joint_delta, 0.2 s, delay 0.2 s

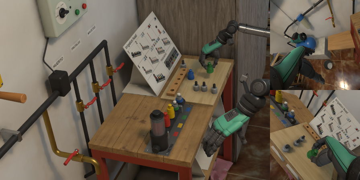R joints -24 42 40 106 59 -64 -14, 369 -535 864, 2 0 -100, 100 -5 2, 21, tips 15 29 124, 24 66 125, 6 65 125, -9 41 57, -21 41 51. L joints 54 86 -36 132 67 -81 55, 428 305 1075, 0 0 -100, -99 -17 0, 96, tips 15 12 123, 21 -106 124, 4 -106 125, -13 -107 122, -28 -104 102. Torso joints 285. Base. Camera 594 1346 1970, 7 -84 -54, -99 -1 -11

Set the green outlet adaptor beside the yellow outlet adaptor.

R619599347454635478339485t502517495i498489497m500493498r499501499l500500500 B500500500
